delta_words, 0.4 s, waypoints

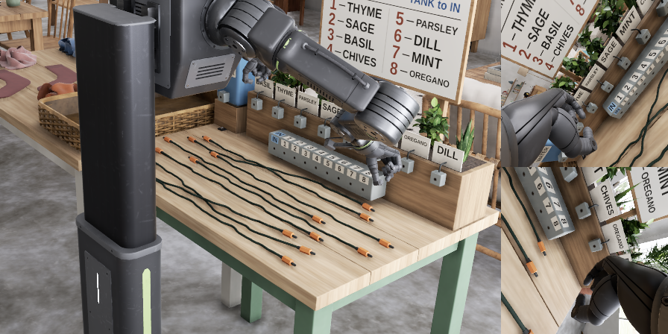R 353 701 1560, 31 92 -26, 65 0 76, 10, tips 14 22 90, 15 53 91, 5 36 62, -8 34 55, -18 33 50. L 35 578 1940, -12 98 19, -82 1 -57, 8, tips 14 -23 90, 15 -52 91, 5 -36 62, -8 -34 55, -18 -33 50. Base. Camera 826, 2 39 92, 100 -4 0

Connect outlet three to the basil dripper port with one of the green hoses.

R left 28 down 55 away 44 tipaway 0 close 2t500502500i500501500m500501500r500499501l500500500 L left 87 down 109 away 103 tipaway 6 cw 3 tipleft 4 close 1t501499501i500497502m501500501r500500500l500500500 B500500500
